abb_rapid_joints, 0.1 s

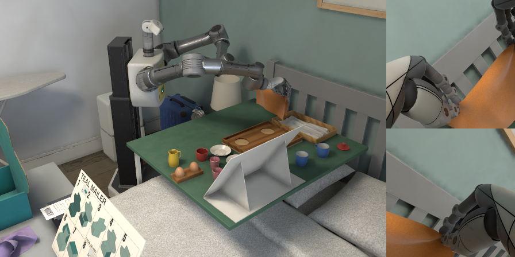R joints 110 66 -112 84 -130 9 -109, 817 -233 201, 55 20 -81, 76 28 59, 0, tips 18 47 133, 26 57 136, 6 58 134, -11 52 131. L joints 111 25 -94 101 52 -95 118, 689 -90 202, 40 12 -91, -87 -26 -42, 0, tips 18 -48 132, 25 -60 135, 6 -57 134, -11 -54 132. Torso joints 553. Base. Camera 496 -2114 978, -8 88 -47, 100 8 -1
T_ROB_R: MoveAbsJ [110.5,66.4,-112.4,84.0,-130.0,9.1,-109.0], vmax, fine, tool0;
T_ROB_R: g_MoveTo 0.0;
T_ROB_R: Set_thumb [18.0,46.9,132.9];
T_ROB_R: Set_index [26.3,57.3,135.6];
T_ROB_R: Set_middle [6.2,57.9,134.4];
T_ROB_R: Set_ring [-11.1,52.5,131.4];
T_ROB_L: MoveAbsJ [111.1,24.7,-93.5,101.0,52.4,-95.1,118.0], vmax, fine, tool0;
T_ROB_L: g_MoveTo 0.0;
T_ROB_L: Set_thumb [18.3,-48.0,132.1];
T_ROB_L: Set_index [25.5,-60.2,135.4];
T_ROB_L: Set_middle [5.7,-57.2,133.6];
T_ROB_L: Set_ring [-11.5,-54.4,131.5];
Set_torso [553.4];
Set_base [0.0,0.0,0.0];

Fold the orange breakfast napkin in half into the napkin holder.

T_ROB_R: MoveAbsJ [110.5,66.7,-112.2,84.4,-130.1,9.3,-109.0], vmax, fine, tool0;
T_ROB_R: Set_thumb [19.0,62.6,126.0];
T_ROB_R: Set_index [22.9,45.7,130.9];
T_ROB_R: Set_middle [6.0,53.8,132.4];
T_ROB_L: MoveAbsJ [111.2,24.8,-93.4,101.3,52.5,-95.3,118.1], vmax, fine, tool0;
T_ROB_L: Set_thumb [19.3,-60.9,126.3];
T_ROB_L: Set_index [23.0,-48.5,130.7];
T_ROB_L: Set_middle [5.7,-54.6,132.5];
T_ROB_L: Set_ring [-11.5,-54.3,131.5];
Set_base [33.9,0.0,-0.1];
